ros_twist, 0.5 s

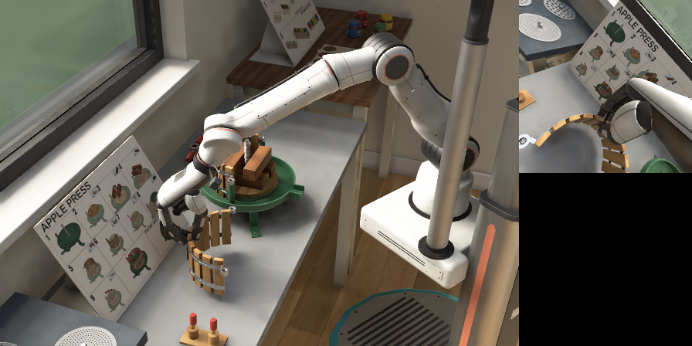R 298 660 127, -10 -13 -99, 64 75 -16, 4, tips 22 54 175, 34 80 177, 9 80 176, -14 60 80, -31 59 73. Base. Camera -811 1271 1148, 67 -50 -56, -60 -80 0

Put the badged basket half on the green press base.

twist: {linear: {x: 0.002, y: -0.007, z: 0.021}, angular: {x: -0.01, y: 0.00, z: -0.14}}
gripper: {position: 0.000}
thumb: {thumb_x: 0.000, thumb_y: 0.000, thumb_z: 0.000}
index: {index_x: 0.000, index_y: 0.000, index_z: 0.000}
middle: {middle_x: 0.000, middle_y: 0.000, middle_z: 0.000}
ring: {ring_x: 0.000, ring_y: 0.001, ring_z: -0.002}
little: {little_x: -0.001, little_y: 0.000, little_z: -0.002}
cmd_vel: {linear: {x: 0.000, y: 0.000}, angular: {z: 0.000}}
